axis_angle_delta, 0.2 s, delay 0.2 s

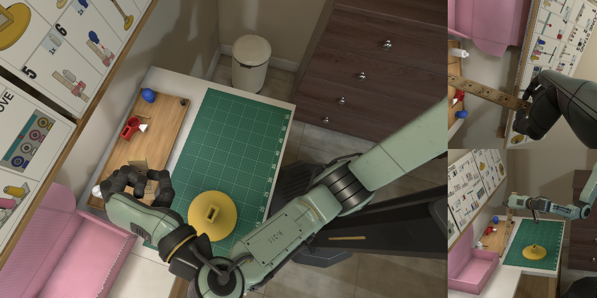R 199 625 339, 91 -20 -36, 30 92 26, 12, tips 23 35 129, 24 78 130, 8 54 76, -14 52 67. Base. Camera 10 513 810, 33 -11 -94, -35 -94 -1

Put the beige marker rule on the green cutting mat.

position: -2.6 -2.7 1.6; rotation: -0.20 -0.18 0.96 17.4; gripper: 0.0; thumb: 0.1 1.1 -0.4; index: 0.1 -0.9 -0.4; middle: 0.0 -0.1 0.1; ring: 0.0 -0.1 0.0
base: 0.0 0.0 0.0
